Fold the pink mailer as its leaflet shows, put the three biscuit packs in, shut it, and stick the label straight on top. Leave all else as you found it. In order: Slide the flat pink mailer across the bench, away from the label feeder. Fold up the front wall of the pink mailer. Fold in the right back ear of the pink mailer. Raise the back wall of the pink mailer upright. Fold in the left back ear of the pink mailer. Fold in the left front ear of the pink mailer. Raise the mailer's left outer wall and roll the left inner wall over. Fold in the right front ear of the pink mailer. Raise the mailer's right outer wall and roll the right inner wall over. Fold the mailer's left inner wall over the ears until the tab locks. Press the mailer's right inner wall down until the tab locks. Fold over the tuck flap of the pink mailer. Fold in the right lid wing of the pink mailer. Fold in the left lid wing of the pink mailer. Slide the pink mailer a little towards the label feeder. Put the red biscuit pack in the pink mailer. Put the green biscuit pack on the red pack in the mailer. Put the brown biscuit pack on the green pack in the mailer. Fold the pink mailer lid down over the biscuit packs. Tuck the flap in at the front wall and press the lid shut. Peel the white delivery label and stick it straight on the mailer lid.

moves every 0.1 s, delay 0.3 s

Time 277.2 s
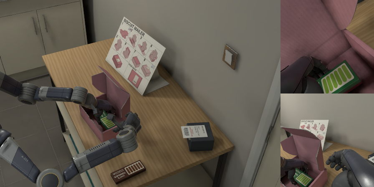C540 R482766514454570555563482576072t515503624i521591625m504590625r487591622l472592608e425749425 L458807561500600500418500443050t514487625i521422625m504422625r487421621l473426610e364775573

R503508485497488487500 Lt500495500i500503500m500502500
R505512479496483482500m500501500r500501500 Lt500501500i500499500m500499500r500499500l500499500
R505514476495480479500e508488507 Lt500502500i500498500m500498500r500498500l500497500
R504515475495479477500 Lt500502500i500497500m500496500r500496500l500496500
R504515474495479476500 L498497500t500503500i500496500m500496500r500495500l500495500
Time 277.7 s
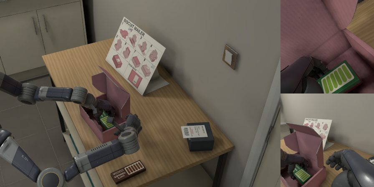C540 R483768510456575549554478581074t515502624i521591625m504592625r487592622l472594608e426748426 L458807561500600500417500444051t514488625i521422626m504421625r487421621l473426610e364775573

R504515474494478477500 L498486500t500508500i500490500m500491500r500490500l500485499e505494504
R504515473494478477500 L496473499t500506500r500492500
R504516473495479477500 L492463496
R504516473495479477500 L487459492
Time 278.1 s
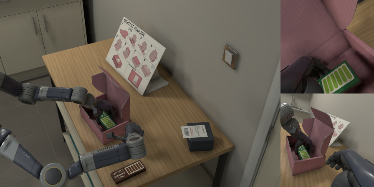C540 R486776498472590532518472594075t515502624i521591625m504592625r487592622l472594608e428744428 L458807561500600500417500444058t514491625i521418626m504417625r487417621l472421610e364775573

R504516473494479477500 L478461488
R503516474494479478500e496497492 L469467487499500499500
R502513479496483482500e497498492 L461472502496502496500t501500500
R501508485497488487500 L457476520494504494500
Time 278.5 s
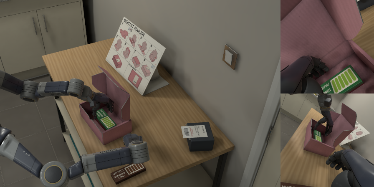C540 R490783486497598519478480595075t515502624i521591625m504592625r487592622l472594608e429742428 L455792559501600500418501443072t514497625i521410626m504410625r487409621l473409609e367772575

R500504493498494493500 L460481530493505493500
L467485531493505492500l500498499e465516513
L472488531493505492500
R498499500500500500500 L475489531492505493500
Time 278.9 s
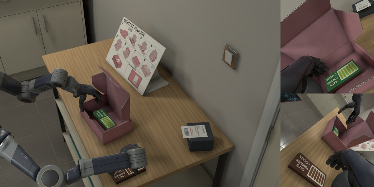C540 R492789476520597515451496587075t515502624i521591625m504592625r487592622l472594608e427742424 L440779559507600495416503446072t515497625i521410626m504410625r487409621l473409609e359777578

R498499500 L478489533490506492500
L481489535487507490500l499497499
L485490537485507489500
L490492538484508489500
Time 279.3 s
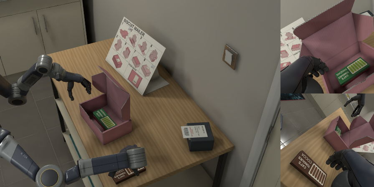C540 R493790476521597515449498586075t515502624i521591625m504592625r487592622l472594608e427742423 L428773572518597483413508452072t515497625i521410626m504410625r487409621l473411609e344784581

L494494538483508489500
L496495536483508490500
L497496531485507491500
L498496524488505493500
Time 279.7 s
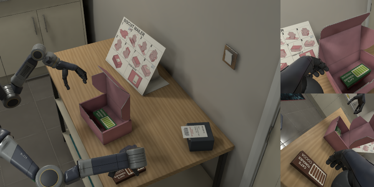C540 R493790476521597515449498586075t515502624i521591625m504592625r487592622l472594608e427742423 L422768587530587460409513460072t515497625i521410626m504410625r487409621l473410609e335787582

L499498513493503496500
L499499504
hold
hold
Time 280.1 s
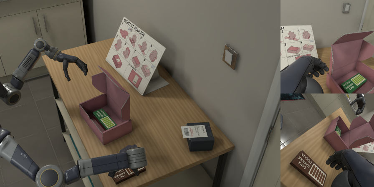C540 R493790476521597515449498586075t515502624i521591625m504592625r487592622l472594608e427742423 L421766600535571439407517467072t515497625i521410626m504410625r487409621l473410609e334785585

hold
hold
hold
L499500499
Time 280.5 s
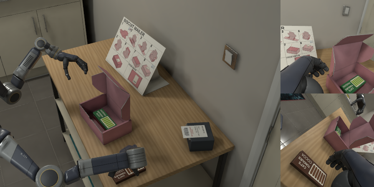C540 R493790476521597515449498586075t515502624i521591625m504592625r487592622l472594608e427742423 L421766601535570437407517467072t515497625i521410626m504410625r487409621l473410609e334785586

hold
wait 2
R494511507
R489525514
R487536518500501500500
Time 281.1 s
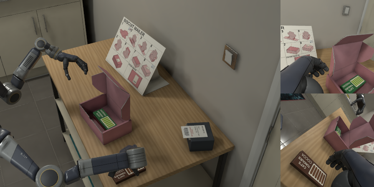C540 R493790476521597515449498586075t515502624i521591625m504592625r487592622l472594608e427742423 L421766601535570437407517467072t515497625i521410626m504410625r487409621l473410609e334785586

R487541518e493521506
R490537513e495516507
R495526506e498511507
R498514501e500505505
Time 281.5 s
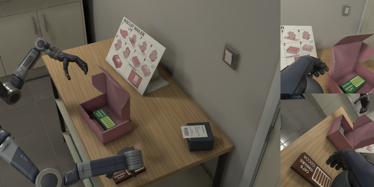C540 R489800481521597515450498586075t515502624i521591625m504592625r487592622l472594608e424748424 L421766601535570437407517467072t515497625i521410626m504410625r487409621l473410609e334785586

hold
hold
hold
hold
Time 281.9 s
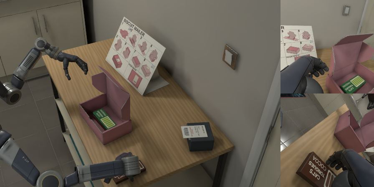C540 R487812484521597515450498587075t515502624i521591625m504592625r487592622l472594608e423754426 L421766601535570437407517467072t515497625i521410626m504410625r487409621l473410609e334785586

Rt500505500i500494500m500496500r500496500l501492502
Rt500513500i500487500m500488500r500489500l501484502
Rt500513500i500487500m500488500r500489500l500486501
Rt500512500i500493500m500488500r500488500l500497500
Rt500502500i500499500m500501500r500494500l500500499
Rt501509500i500496500m500501500
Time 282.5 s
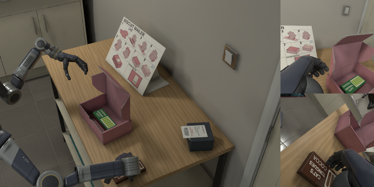C540 R487812484521597515450498587063t515507624i521585625m504587625r487587622l473584610e423754426 L421766601535570437407517467072t515497625i521410626m504410625r487409621l473410609e334785586

Rt501517498i500492499m500499499
Rt501518497i500491499m500497499
Rt501520497i500488499m500494499r501497499l500498500
Rt500519497l500497501
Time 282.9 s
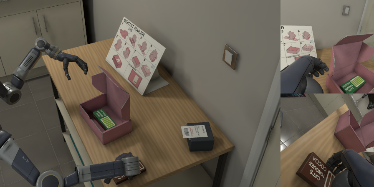C540 R487812484521597515450498587053t515512625i521580625m504581625r487579622l473579609e423753426 L421766601535570437407517467072t515497625i521410626m504410625r487409621l473410609e334785586

Ri500487498
hold
Rr500498500
R498497501500501500500
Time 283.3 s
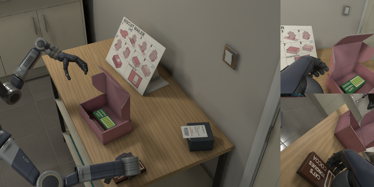C540 R487812484521597515450498587050t516514624i521580625m504580625r488579621l473577609e423753426 L421766601535570437407517467072t515497625i521410626m504410625r487409621l473410609e334785586

R495483506500504500500
R491469513500508499500
R482466526500516499500
R473470538501523500500e486504483
R469473544501526500500e490501487
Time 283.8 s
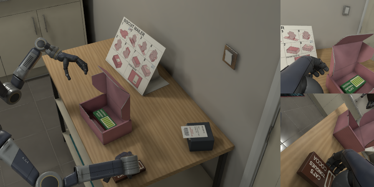C540 R486809485521597514452497588050t515514624i521579625m504580625r488578622l473576610e422753425 L421766601535570437407517467072t515497625i521410626m504410625r487409621l473410609e334785586

R469475545501527500500e497497494
R473479541502524500500e503495500
R478483534502520500500
R480486529501518500500
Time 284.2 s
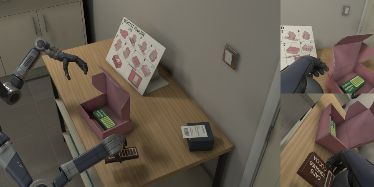C540 R477796500526596507482498598050t515514624i521579625m504580625r488578622l473576610e417754417 L421766601535570437407517467072t515497625i521410626m504410625r487409621l473410609e334785586

R481488528501518500500
R482490529500518501500
R482491531500519501500
R481492533500521500500
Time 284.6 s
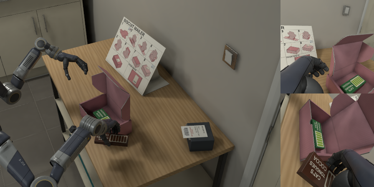C540 R467789515527596499514497599050t515514624i521579625m504580625r488578622l473576610e420752420 L421766601535570437407517467072t515497625i521410626m504410625r487409621l473410609e334785586

R480493535500523500500e519498546
R479493539500525500500e518496558
R479493543500528500500e514495569
R486499545500527501500e507494572
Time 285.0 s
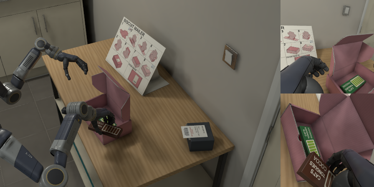C540 R459785528525596491542497591050t515514624i521579625m504580625r488578622l473576610e427752433 L421766601535570437407517467072t515497625i521410626m504410625r487409621l473410609e334785586

R497507546500523501500e500493566
R511519538500514500500
R521530526500505499500
R519532513
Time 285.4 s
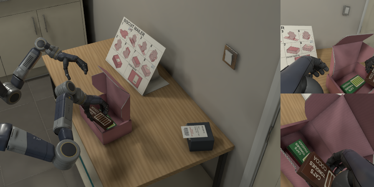C540 R451783547519597482574498567050t515514624i521579625m504580625r488578622l473576610e432750461 L421766601535570437407517467072t515497625i521410626m504410625r487409621l473410609e334785586

R511527504
R504519500
R501511499501500500500
R500507499
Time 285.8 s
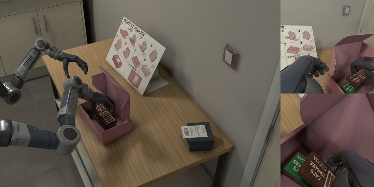C540 R457794560516596479583498556050t515514624i521579625m504580625r488578622l473576610e429751476 L421766601535570437407517467072t515497625i521410626m504410625r487409621l473410609e334785586

R500506499
hold
R500501499
hold
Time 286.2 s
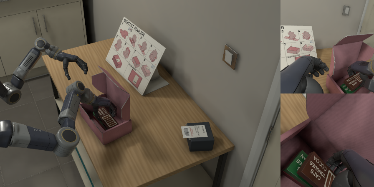C540 R458801560516597480582498557050t515514624i521579625m504580625r488578622l473576610e428754476 L421766601535570437407517467072t515497625i521410626m504410625r487409621l473410609e334785586

hold
hold
hold
R499499498
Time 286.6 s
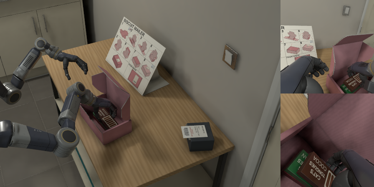C540 R458802560516597480582498557050t515514624i521579625m504580625r488578622l473576610e428754476 L421766601535570437407517467072t515497625i521410626m504410625r487409621l473410609e334785586

R500499497
hold
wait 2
Rt500512499i499493500m500497500r500499500
Rt500502500i500499500m500499500r500499500
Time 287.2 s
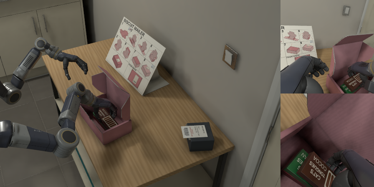C540 R459802560516597480582498557050t515514624i521579625m504580625r488578622l473576610e428754475 L421766601535570437407517467072t515497625i521410626m504410625r487409621l473410609e334785586

Rt500499500i500501500m500501500r500501500l500501500
Rt500498500i500502500m500503500r500503500l500503500
Rt500497500i500503500m500504500r500504500l500505500
Rt500494500i500506500m500506500r500508500l500509500
Rt500491500i500508500m500507500r500510500l500513499
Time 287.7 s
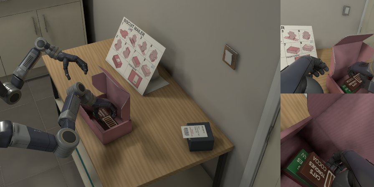C540 R459802560516597480582498557053t515512625i521580625m504581625r488578622l473576610e428754475 L421766601535570437407517467072t515497625i521410626m504410625r487409621l473410609e334785586

Rt500494500
hold
hold
Rl500501500
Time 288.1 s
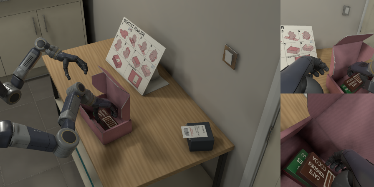C540 R459802560516597480582498557069t515504625i521588626m504589625r487589622l472590609e428754475 L421766601535570437407517467072t515497625i521410626m504410625r487409621l473410609e334785586

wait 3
R499495499e502495500
R497483498e505491500
R494472495e506490498
R487466490e506490495
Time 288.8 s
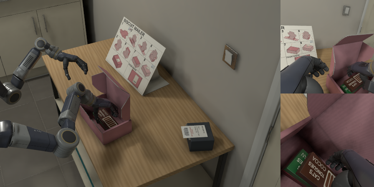C540 R459802560516597480582498557072t515503625i521590626m504590625r487591622l472592608e428754475 L421766601535570437407517467072t515497625i521410626m504410625r487409621l473410609e334785586

R482464485501499500500e506491490
R477469477502498501500e505496481
R482474469505494504500
R497477459512487508500
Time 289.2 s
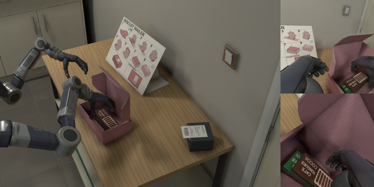C540 R455789557517597481582497557072t515503625i521590626m504590625r487591622l472592608e430750474 L421766601535570437407517467072t515497625i521410626m504410625r487409621l473410609e334785586

R510480454516483511500
R515483458516483510500e482517434
R515486466515485508500e480513449
R514488471514487508500
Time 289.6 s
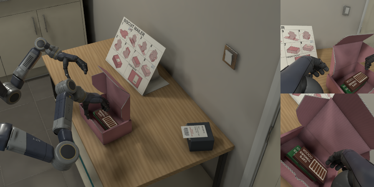C540 R450779545512599491576496565072t515503625i521590626m504590625r488591622l473592608e431752457 L421766601535569437407517467072t515497625i521410626m504410625r487409621l473410609e334785585

R514489474513488508500
R515490476512487507500
R516490478512487507500
R517490481513487508500
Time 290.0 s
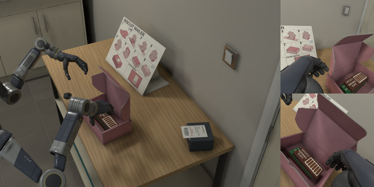C540 R457772529496598518558488580072t515503625i521590626m504590625r487591622l473592608e423759433 L421766601535570437407517467072t515497625i521410626m504410625r487409621l473410609e334785586

R518491483513486508500
R519491486513486508500
R520491488513486508500
R521491489513486507500
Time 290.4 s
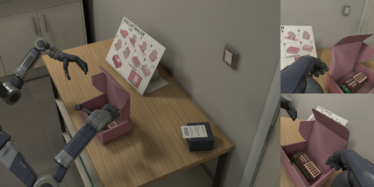C540 R464768521480592534543477587072t515503625i521590626m504590625r487591622l473592608e418762428 L421766601535570437407517467072t515497625i521410626m504410625r487409621l473410609e334785586

R520491491512487507500
R516493493510489506500
R510495496507492504500
R504497498
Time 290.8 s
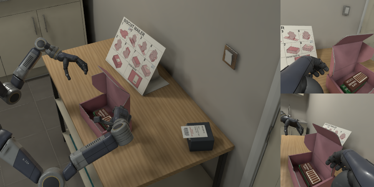C540 R473764516461580545528464589072t515503625i521590626m504590625r487591622l473592608e423759433 L421766601535570437407517467072t515497625i521410626m504410625r487409621l473410609e334785586

hold
hold
hold
hold
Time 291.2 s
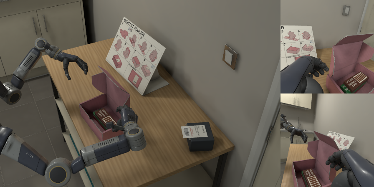C540 R477762515452574547521457588072t515503625i521590626m504590625r487591622l473592608e428753440 L421766601535570437407517467072t515497625i521410626m504410625r487409621l473410609e334785586

hold
R498500501
hold
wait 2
B502500500
